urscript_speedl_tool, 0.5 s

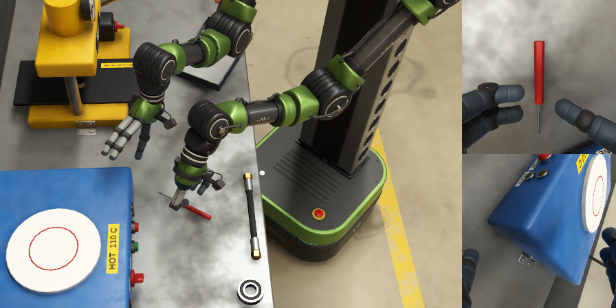R -196 1248 894, -43 63 -65, -34 -78 -53, 126, tips 0 -75 146, 12 74 147, -12 74 147. L -39 1326 822, 0 100 0, -56 0 -83, 29, tips 0 24 129, 12 -22 130, -12 -22 130. Camera 1383, 3 81 58, 100 -4 0

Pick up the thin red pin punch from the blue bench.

speedl(in_tool([0.001, 0.000, 0.001, 0.00, 0.00, 0.00]), a=5) # right
rq_move(0) # right
set_thumb([0.000, 0.000, 0.000]) # right
set_index([0.000, 0.000, 0.000]) # right
set_middle([0.000, 0.000, 0.000]) # right
speedl(in_tool([0.005, -0.002, 0.062, 0.00, 0.00, 0.00]), a=5) # left
rq_move(197) # left
set_thumb([0.000, 0.000, 0.000]) # left
set_index([0.000, 0.000, 0.000]) # left
set_middle([0.000, 0.000, 0.000]) # left
